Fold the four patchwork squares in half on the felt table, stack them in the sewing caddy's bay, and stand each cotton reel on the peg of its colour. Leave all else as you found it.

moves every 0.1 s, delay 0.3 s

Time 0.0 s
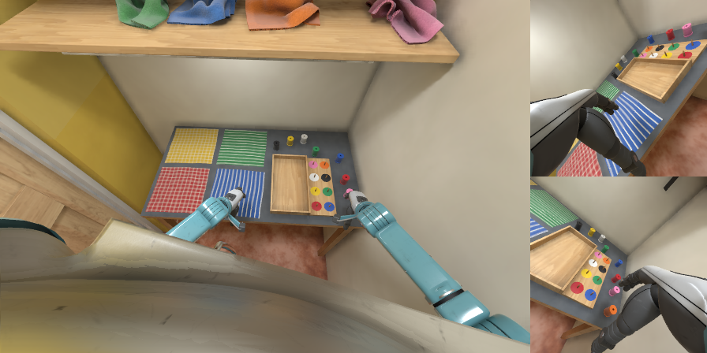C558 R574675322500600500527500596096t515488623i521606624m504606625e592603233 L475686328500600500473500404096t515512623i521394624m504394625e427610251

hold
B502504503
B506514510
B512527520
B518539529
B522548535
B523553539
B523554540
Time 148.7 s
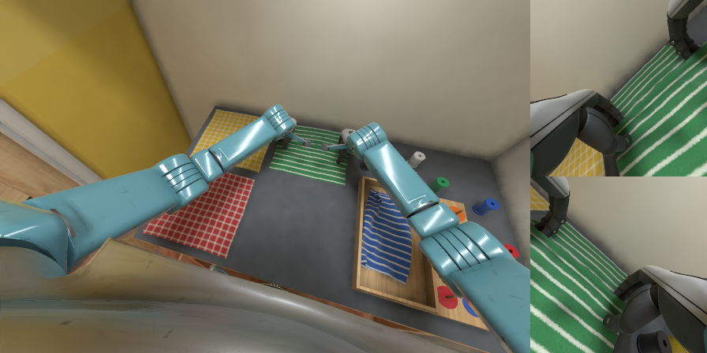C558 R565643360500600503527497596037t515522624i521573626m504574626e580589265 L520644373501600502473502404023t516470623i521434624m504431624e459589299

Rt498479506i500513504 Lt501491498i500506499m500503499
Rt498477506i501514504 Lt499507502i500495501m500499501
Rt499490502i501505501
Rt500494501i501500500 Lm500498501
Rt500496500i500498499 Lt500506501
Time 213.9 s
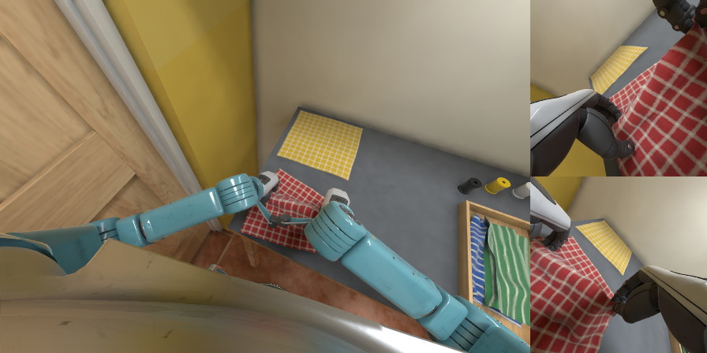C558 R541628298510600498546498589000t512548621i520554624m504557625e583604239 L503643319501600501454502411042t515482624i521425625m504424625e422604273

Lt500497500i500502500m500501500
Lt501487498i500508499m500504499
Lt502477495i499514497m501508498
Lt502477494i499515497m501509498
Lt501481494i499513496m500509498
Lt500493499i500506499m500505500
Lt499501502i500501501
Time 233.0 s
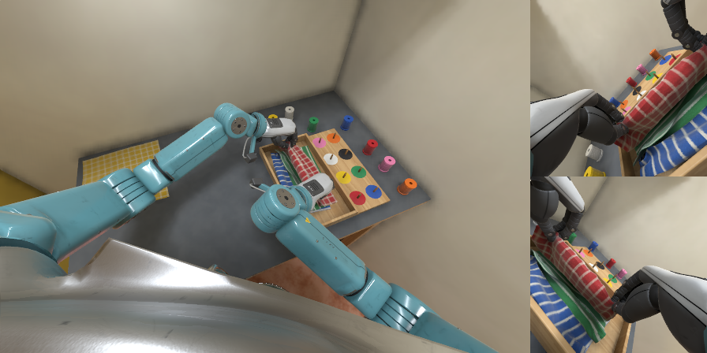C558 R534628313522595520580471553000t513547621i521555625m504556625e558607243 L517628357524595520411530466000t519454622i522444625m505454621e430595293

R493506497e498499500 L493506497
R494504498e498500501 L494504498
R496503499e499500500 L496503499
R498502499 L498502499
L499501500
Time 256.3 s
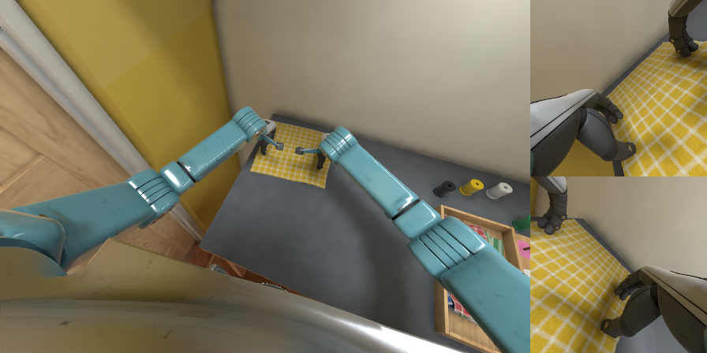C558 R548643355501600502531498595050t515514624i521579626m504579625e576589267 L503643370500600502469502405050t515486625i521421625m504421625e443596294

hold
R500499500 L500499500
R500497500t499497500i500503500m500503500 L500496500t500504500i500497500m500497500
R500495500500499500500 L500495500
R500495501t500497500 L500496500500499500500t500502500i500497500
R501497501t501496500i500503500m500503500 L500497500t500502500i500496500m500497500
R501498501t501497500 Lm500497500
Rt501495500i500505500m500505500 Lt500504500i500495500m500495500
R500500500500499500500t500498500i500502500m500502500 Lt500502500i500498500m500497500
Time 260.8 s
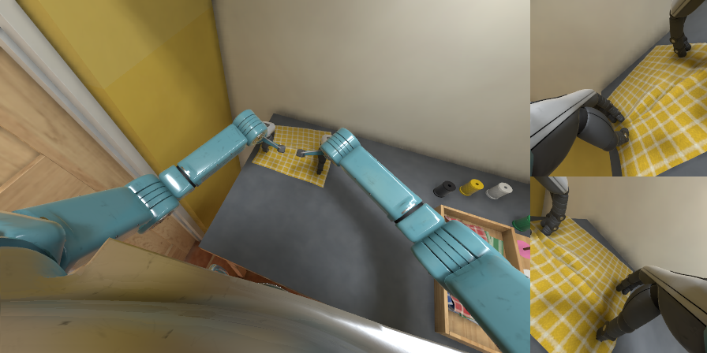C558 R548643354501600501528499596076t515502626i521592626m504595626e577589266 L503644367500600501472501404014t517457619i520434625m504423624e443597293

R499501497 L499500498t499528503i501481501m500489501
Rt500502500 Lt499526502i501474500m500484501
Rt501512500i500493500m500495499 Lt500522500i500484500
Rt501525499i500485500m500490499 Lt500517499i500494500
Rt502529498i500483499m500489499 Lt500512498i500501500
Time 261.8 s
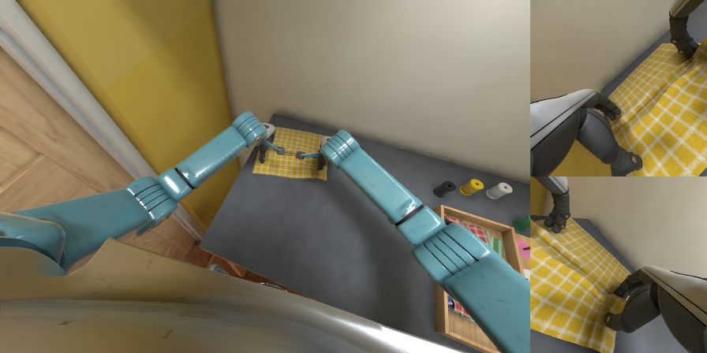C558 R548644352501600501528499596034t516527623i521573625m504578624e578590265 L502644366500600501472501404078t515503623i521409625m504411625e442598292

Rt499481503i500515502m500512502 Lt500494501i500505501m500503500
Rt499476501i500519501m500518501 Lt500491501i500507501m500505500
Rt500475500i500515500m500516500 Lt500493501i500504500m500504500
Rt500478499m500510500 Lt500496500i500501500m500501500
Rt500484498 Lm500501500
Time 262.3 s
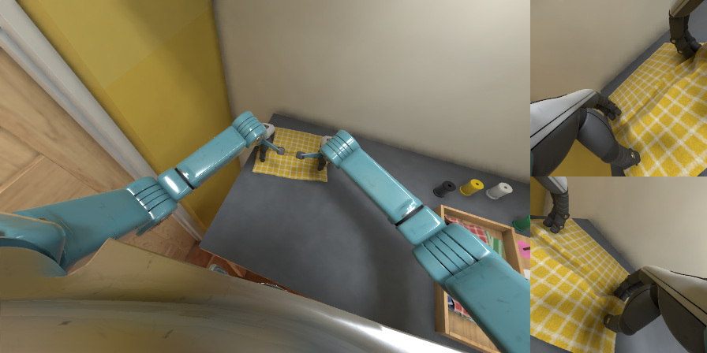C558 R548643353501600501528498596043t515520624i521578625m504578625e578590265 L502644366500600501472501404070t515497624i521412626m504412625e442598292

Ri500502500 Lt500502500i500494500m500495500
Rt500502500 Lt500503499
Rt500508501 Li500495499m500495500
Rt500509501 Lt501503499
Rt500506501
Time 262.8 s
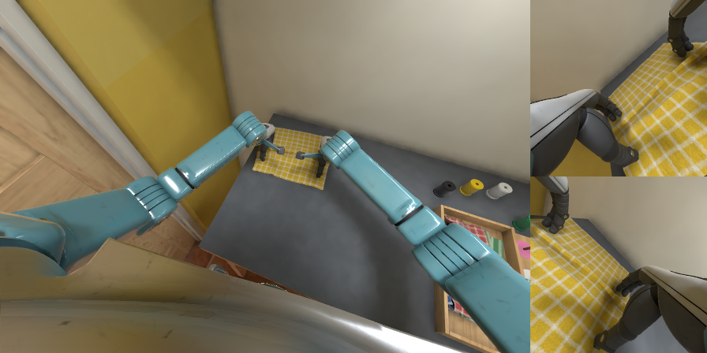C558 R548644353501600501528498596081t515494623i521590625m504590625e578590265 L502644366500600501472501404068t515495625i521412626m504413625e442598292

Rm500501500 Lt500500501
hold
R500499500i500501500m500503500 L500499500m500497500
R500495500m500502500 L500495500m500498500
R500492500m500501500 L500492500m500499500
R500491500t500499500 L500491500
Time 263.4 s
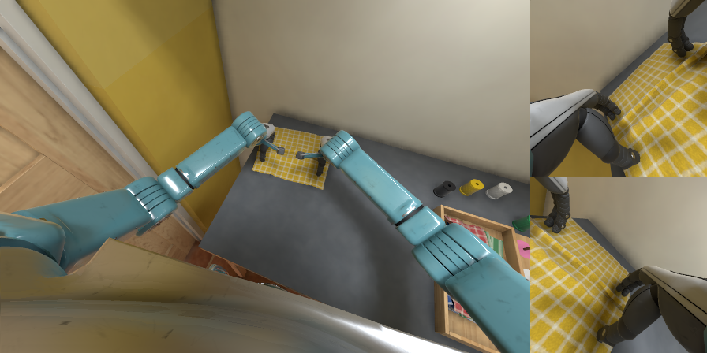C558 R548644352501600501528499596073t515502624i521590625m504590625e578590265 L502644366500600501472501404073t515498624i521409625m504410625e442598292

R500493501t500505500i500494500m500495500e504495503 L500492501i500502500
R500494502 L501493502t500493500i500507501m500503500
R501496502i500494500m500495500 L501495503t500500499i500504500m500502500
R501497503t500505500i500496500m500495500 L501498503t500498499m500505500
R501499503t500505500i500495500m500495500 L501499503t500497500i500502500m500505500
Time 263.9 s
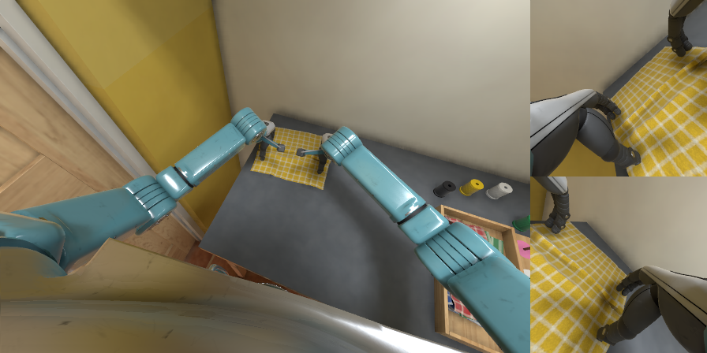C558 R548640353501600501528498596072t515503624i521590625m504591625e579589265 L502640366500600501472501404074t515497625i521410625m504408625e441597292

R500500503m500495500 L501500503t500495500m500505500
R501500502t500504500i500496500m500495500 L501500503t500494500i500505500m500505500
R501499503500499500500m500499500 L501500503m500505500
R501500503t500512499i500492499m500496499 L501500503t500496500i500505500m500505500
R501500503t500503500i500497500m500496500 L500500503t500498500i500502500m500501500
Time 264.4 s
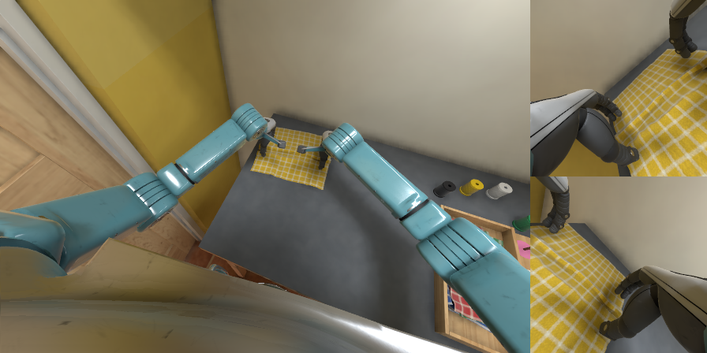C558 R548639354501600501528499596056t515511624i521581625m504583625e579588267 L503639367500600501472501404063t515492624i521415625m504414625e442596293

R501500502t500504500i500497500m500495500 L500500503t501488499i500508499m500503499
R501500502m500500501 L501500503500499500500t500499500i500502500m500502500
R501500503t501512498i500493499m500498499 L501500503t500496500i500505500m500505500
R501501503t500501500i500499500m500498500 L501501503t500498501
R500502503t500502500i500497500m500495500 L501502502t500496500i500504500m500505500
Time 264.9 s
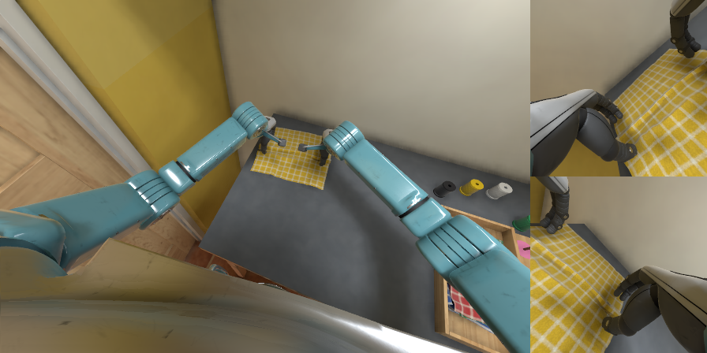C558 R549639355501600501527499596043t515518624i521576625m504577625e579587267 L503639369500600501472501404051t515486624i521421625m504419625e443596294

R500503502i500499501 L501503502t500496500i500503500m500505500
R500504502t500502500i500499500m500499500 L501505502t500496499m500501500
R500506501t501512498i500493499m500497499 L501506501t501487498i500508499m500503499
R500507500t500501500i500499500m500498500 L500506500t500499500i500501500m500502500
R500506500t500504500i500497500m500497500 L499506500t500495500i500504500m500503500
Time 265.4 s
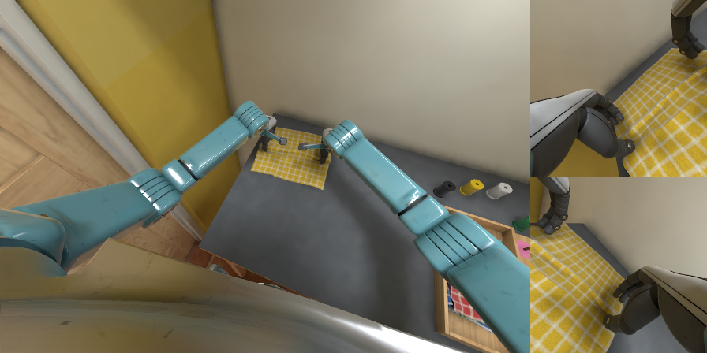C558 R549640357501600501527499596035t515522624i521572625m504573625e578587268 L503640370500600501473501404038t515480624i521427625m504426625e444595295

R500505500t499494501i500503501m500500501 L500506500t499505501i500497501m500501501
R500504500 L500505500
R500503500 L500503500
R500502500 L500502500
hold
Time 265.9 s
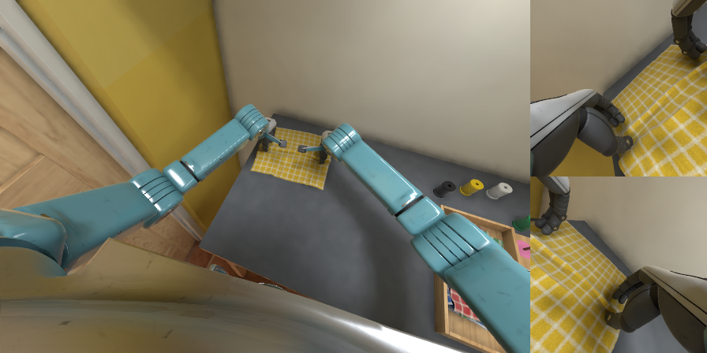C558 R549643357501600501527499596027t516527624i521569625m504570625e577587268 L504643371500600501473501404028t516474624i521432625m504429625e445595294

R501501500 L500501500
Lt500501500
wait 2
Li500499500
Rt500502501i500498500m500497500 Lt500498500i500502500m500502500
Rt500507499i500495499m500497499 Lt501492499i500506499m500503499
Rt501515497i500490498m500494498 Lt501483496i500512497m500506498
Rt500501500i500499500m500499500 Lt502477493i499516495m500508497
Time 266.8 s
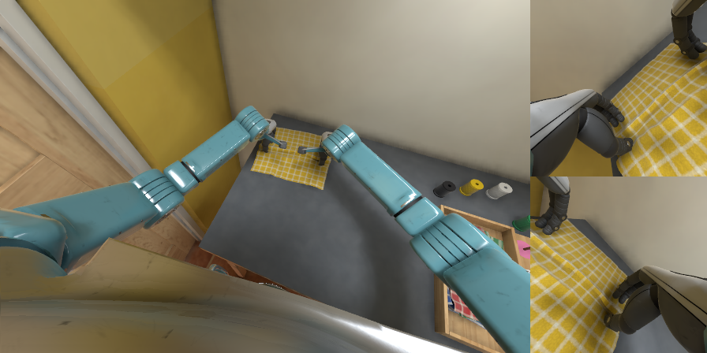C558 R549644357501600501527499596032t515523624i521571625m504571626e577587268 L504644371500600501473501404033t515477624i521429626m504429625e445596294

Ri500503501 Lt501485495i499510497m500506498
Rt499495502i500502501m500500501 Lt501493498i500505499m500504499
Rt500501500i500498500m500499500 Lt500500501i500501501m500502501
Rt500501500i500498500m500498500 Lt500498500i500502500
Rt500504499i500497499m500498499 Lt500494499i500506499m500504500
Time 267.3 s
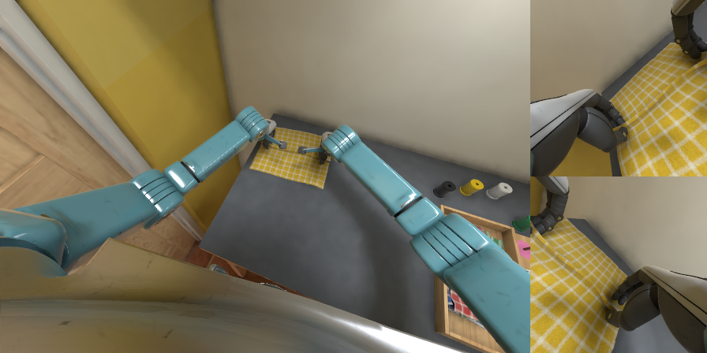C558 R549644357501600501527499596023t516529624i521567625m504568625e577587268 L504644370500600501473501404003t517458619i520443622m504437623e445596294

Rt501512497i500493498m500496499 Lt500496499i500504499
Rt500501500i500499500m500499500 Lt500500501i500502500m500502500
Rt500506498i500496499m500498499 Lt499502501i500501500m500500501
Rt499494502i500503502m500500501 Lt499504502i500500501m500499501
Rt500498500i500501500 Lt499505502i500499501
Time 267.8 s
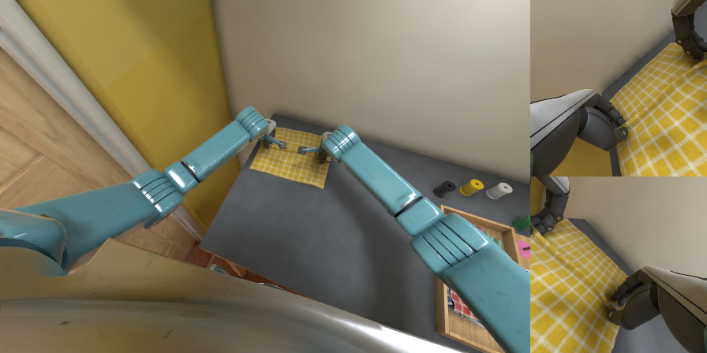C558 R549644357501600501527499596012t516535623i521561624m504564625e577587268 L504644370500600501473501404000t517458621i521444623m504441623e445596294

Rt499494502i500503501 Li500498501
Rt500496501 Lt499509502i500493501m500495501
hold
Lt500506501
Lt500504501
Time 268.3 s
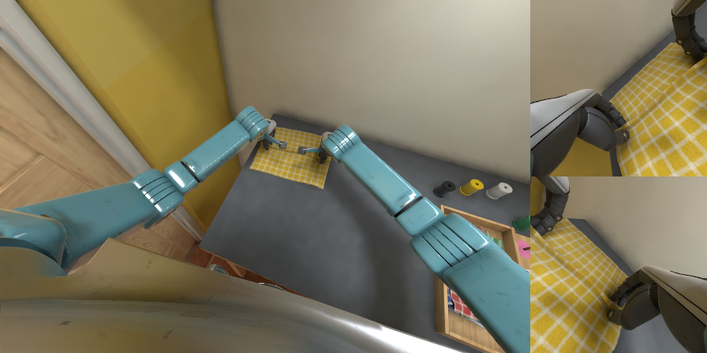C558 R549644357501600501527499596016t515532624i521563625m504564625e577587268 L504644371500600501473501404006t515463623i521443624m504441624e445596294

Rt500500501i500497500m500498500 Lt500500501i500501500m500502500
Rt501506499i500495499m500497499 Lt501494499i500503499
Rt501515496i500490497m500494498 Lt501487497i500507498m500504499
Rt502519493i499488496m500493497 Lt501500500i500501500m500501500
Rt499498501i500501501m500499501 Lt500502501m500502500
Rt499496501i500503501m500502501 Lt500501500i500498501m500501500
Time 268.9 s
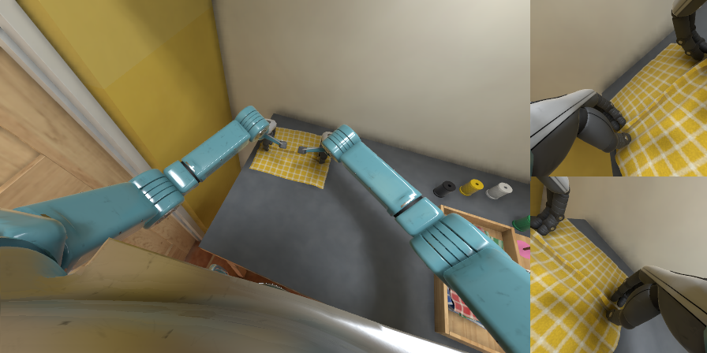C558 R549643357501600501527499596015t515532624i521562625m504562625e577587268 L504644371500600501473501404015t515468625i521438625m504437625e445596295

Rt501505499i500496499m500499500 Lt501487496i500507498m500504499
Rt502516494i500489496m500494498 Lt502477491i499514495m500507497
Rt502518493i499488496 Lt503476489i499516493m500508496
Rt503523489i499484493m500492497 Lt503475487i499517492m500509496
Rt504525487i499482492m500493496 Li500518492
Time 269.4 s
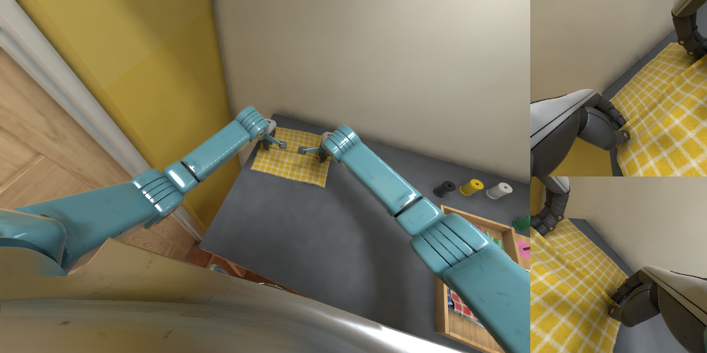C558 R549644357501600501527499596005t515538623i521558624m504559625e577587268 L504644371500600501473501404009t516463624i521440625m504440625e445596294

Rt504527486i499480491m501492496 Lt504474486i500519492m501508497
Rt504527485m501492496 Lt504473485i499520491
R500500500m501491496 Lt502472485m501508497
Ri497481490 Li496520491m500509496
Lt502473485
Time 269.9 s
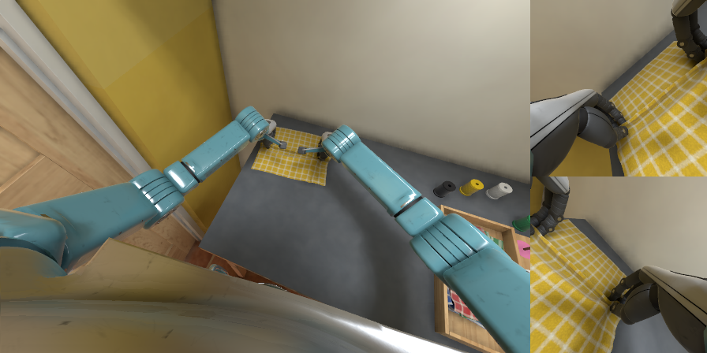C558 R549644357501600501527499596000t516545621i526552623m504554623e577587268 L504644370500600501473501404000t517456622i523443624m504445623e445596294

Rt506526485
Li495520491m501509496
hold
Lt504473485
R502499500 L498499500i496521490m500510496
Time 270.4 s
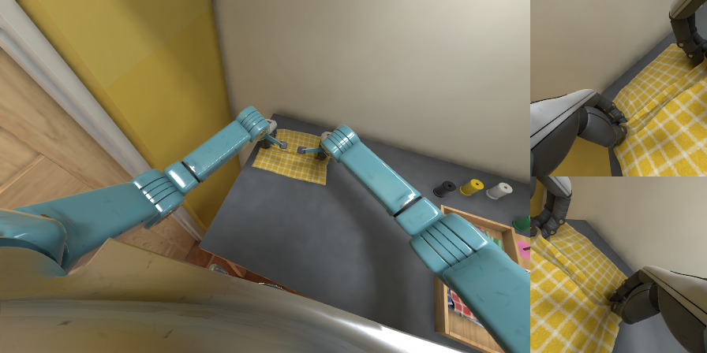C558 R549644357500600501527499596000t514546621i522554624m504554623e576587268 L504644370501600501473501404000t515454621i523444624m504445624e446596294

R501497500 L498497500
R501493501 L499493500t504472484m500510495
R501488501 L500488499
R501483501501500500500 L500483498501500500500
R500480500501500499500 L500480498502500500500
R500479499502500498500 L501479498502500500500
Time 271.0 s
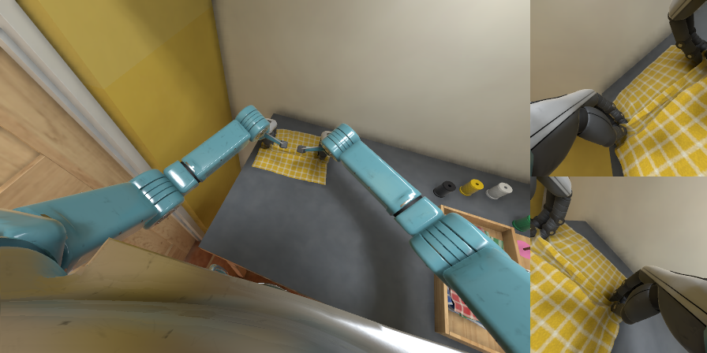C558 R548642357500600501527499596000t514546621i522554624m504554623e576587268 L504642370501600501473501404000t515454622i523444625m504446624e445595294

R500478498502500498500 L501478499503500501500e496496505
R501478497502501498500 L501478499503501501500
R502478497503501498500 L502478498504501501500
R502479496503501497500m500490496 L502479497504500501500
R502480495503500497500 L502479496504500500500
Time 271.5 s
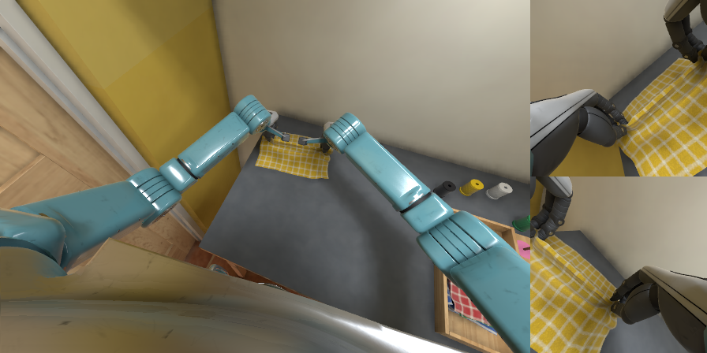C558 R549632357502600504527496596000t514546621i522554624m504554623e579586268 L505632369500600504473504404000t515454622i523444625m503446624e444595295

R502480493504501497500e509497499 L502479495504501500500
R502480492504501497500t506527485i498480490 L502480493505501500500
R502481490504501497500 L503481492505501500500
R503483490504501497500 L503483491505501500500
R503487491504501498500i499479490 L502487492505500500500t505471484
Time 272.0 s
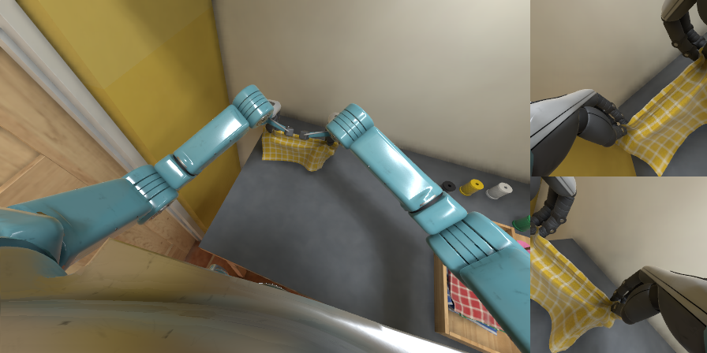C558 R550621355507599510528489595000t514546621i522554624m503554624e583585268 L506621368500599512472511405000t515454622i523444625m504446624e442594296

R502491494503501499500 L501491495
R501495496 L500495497502500500500
R500498499500500499500t506528484m502490495
hold
R500500500
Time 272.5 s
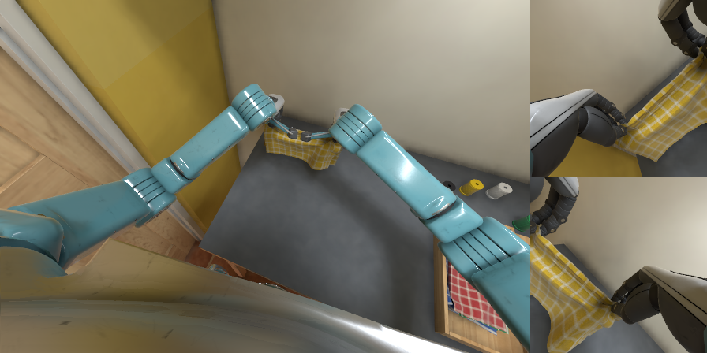C558 R551613351511598517529481594000t513545622i521553624m503553624e587585266 L507613364500598520471519406000t515454622i523444625m504446624e441595295

hold
hold
hold
hold
hold
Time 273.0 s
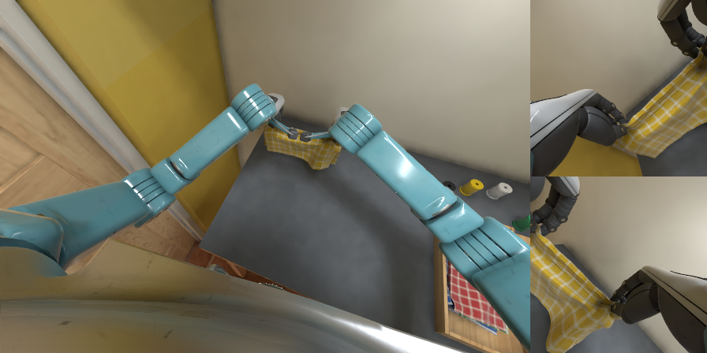C558 R551612350512598517529480594000t514545622i522553624m503553624e587585266 L507613364500598521471520406000t515454622i523444625m503446624e441595295

hold
hold
R500500499500498498500
R500501499500496497500 L500501499
R500501499500493494500 L499501498501500499500
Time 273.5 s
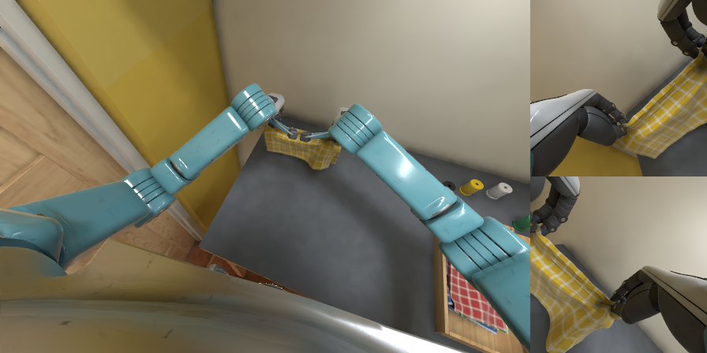C558 R551613350512598517529480594000t514545622i522553624m503553624e587585266 L507613364500598521471520406000t515454622i523444625m503446624e441595295

R499501498500491493500 L499501498i496522489
R499501497500490492500 L499501498502501499500
R499501497501490491500 L499501498502501499500
R499502498501490491500 L499502498502500498500
R499502498501491492500 L498502498
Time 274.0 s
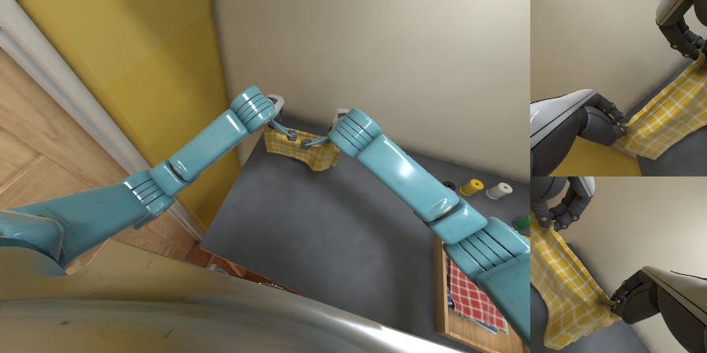C558 R551613350518597518517478596000t513545622i522553624m503553624e588585265 L507613363501598522471521407000t515454622i523444625m503446624e441596294

R500501498501493493500 L498501498501500499500
R500500498501494495500 L499500499
hold
R501501499
hold
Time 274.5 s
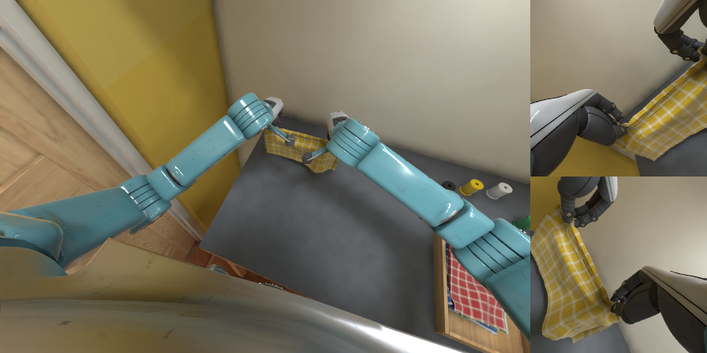C558 R550613349528593524500475597000t513545622i522553624m503553624e591584265 L507614362503597524471524407000t515454622i524444625m503446624e439597292

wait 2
R501502499 L499501499501500500500
R501503498 L499502498
R500505496501500499500 L498505496501500500500
R499508493502500499500 L498508494501500500500
R498510490502500500500 L497510491502500499500
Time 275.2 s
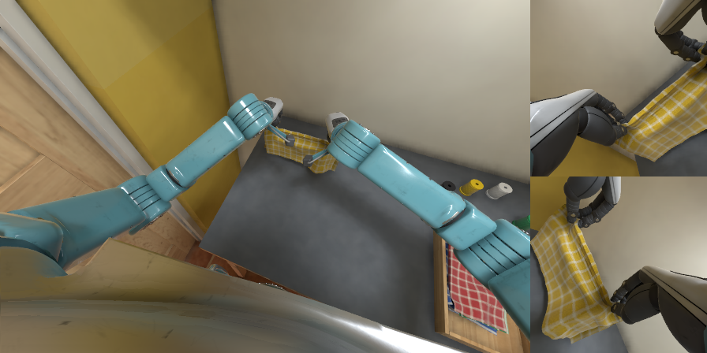C558 R550614348528593524497475597000t513545622i522553624m503553624e591584264 L507614362504597525471525407000t515454622i524444625m503446624e439597292

R498512488502500500500e505506491 L496511489503500499500
R497512486503500500500 L495512486503500499500
R496512484503500500500 L494512485503500499500
R496512483503500500500 L494511483503500499500
R496511482503500500500 L494510483503500500500
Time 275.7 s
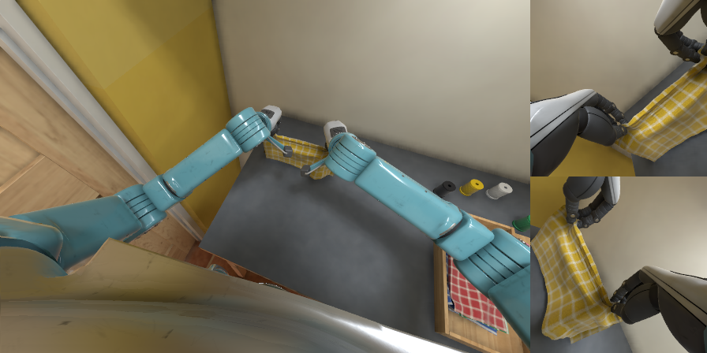C558 R549618345529592527497473596000t513545622i522553624m503553624e592587261 L506618358505596527472528408000t515454622i524444625m503446624e436600288

R496511482503500500500 L494511483503500500500e487505485
R496511482502500499500 L494510483503500499500e486504485
R496511483502500499500 L494511483502500499500
R496512483502500500500 L494512484502500500500
R496513483 L494512484502500500500
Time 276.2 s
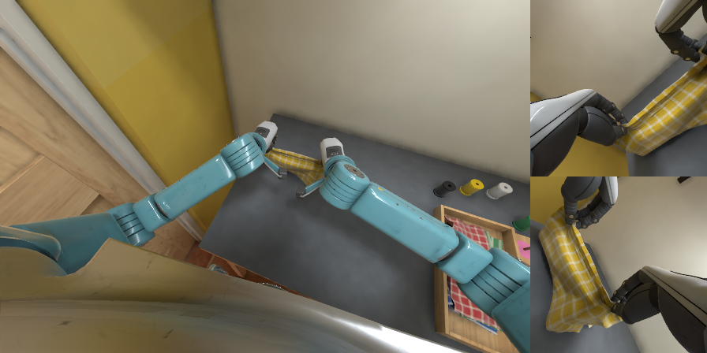C558 R547623337528591532497468595000t513545622i522553624m503553624e593591254 L504623351506595532472532409000t515454622i524444625m503446624e430604279

R496513484501500500500 L494512484
R496513484501500501500 L494512484501500500500
R496513484e502504490 L494512485501500500500
R496512483501499501500 L494512484501500500500
R496512483t506529484 L494512484
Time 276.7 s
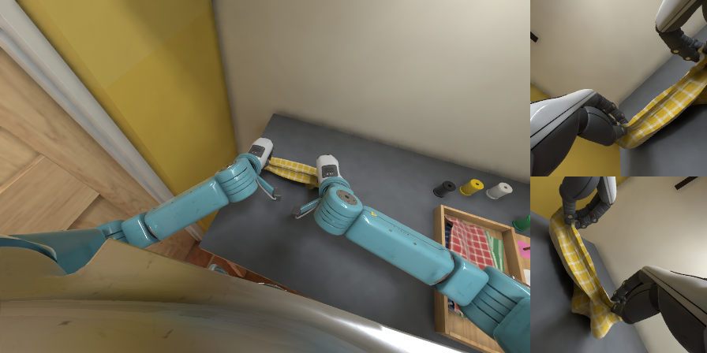C558 R544629328528589535497464593000t513545622i522553624m503553624e593595248 L501629342507593535472536411000t515454622i524444625m504446624e425606271

R496512483 L494511484
R495511484500501501500 L494511484
R495510484 L494510484
R496509484500501501500 L494509485
R497508487500501501500 L495507487e492499492
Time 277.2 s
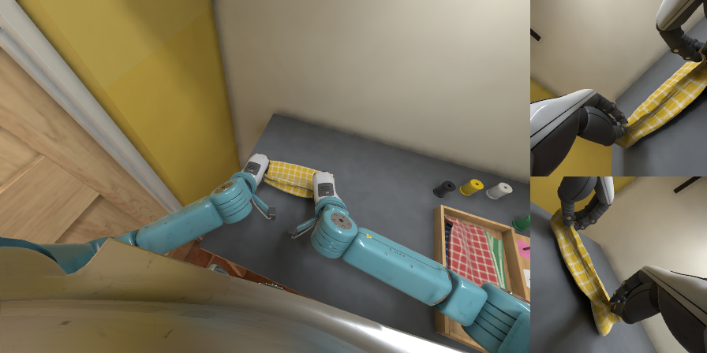C558 R542635320526589536497463593000t513545622i522553624m503553624e594598243 L498635333507593536472537411000t515454622i524444625m504446624e421607263

R498506489500501501500 L496506490
R498504493 L497505494
R499503495 L498503496
hold
hold
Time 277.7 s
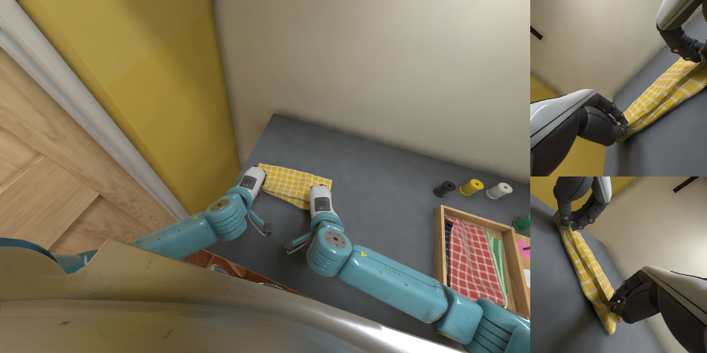C558 R540639314525590536499463593000t513545622i522553624m503553624e593601238 L496639327507593536472537411000t515454622i524444625m504446624e418607258

hold
R502496502 L500496502
R503491505499500500500e504495507 L501491505
R505483510498500501500e506492511 L503482510499500500500
R506477513497500501500e507491513 L505475513497500501500
R506472513497499502500e507491514 L505471513496500501500
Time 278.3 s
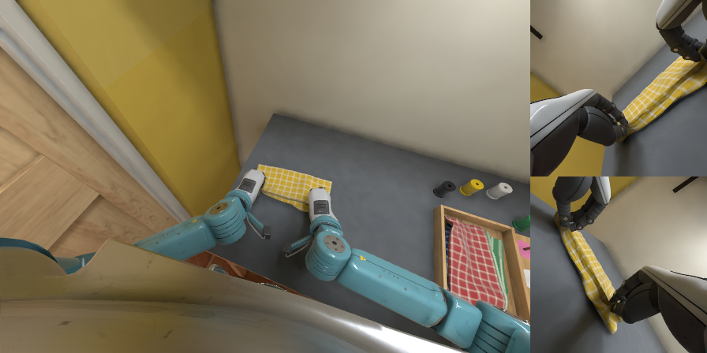C558 R539639312525590536500463593000t513545622i522553624m503553624e592601237 L496640325507593536472537411000t515454622i524444625m504446624e418607257

R505470511496499502500e506490514 L504470512496500501500
R504468507495500502500e504491515 L503469510496501502500
R503468504494501502500e501491516 L502468509495501502500
R502468502493502502500i498479489e498492517 L502467507494502502500
R501467502493502502500e496491518 L502467506494503502500
